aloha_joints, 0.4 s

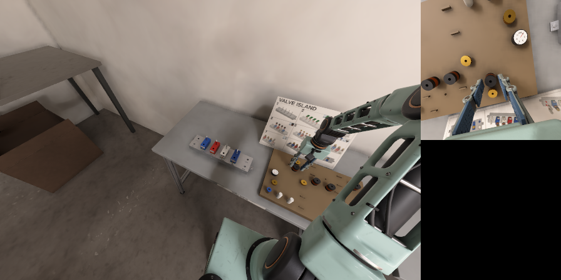R joints 23 42 14 102 -15 37 4, 516 -107 44, 0 0 -100, 8 100 0, 41. Torso joints 437. Base. Head 24 50. Camera -9 166 695, 59 26 -77, 40 -92 0
[0.401, 0.736, 0.240, 1.785, -0.266, 0.654, 0.077, 0.30, 0.437, 0.000, 0.000, 0.000, 0.413, 0.874]

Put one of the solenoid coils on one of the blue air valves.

[0.392, 0.762, 0.229, 1.787, -0.274, 0.623, 0.084, 0.30, 0.437, 0.000, 0.000, 0.000, 0.414, 0.874]
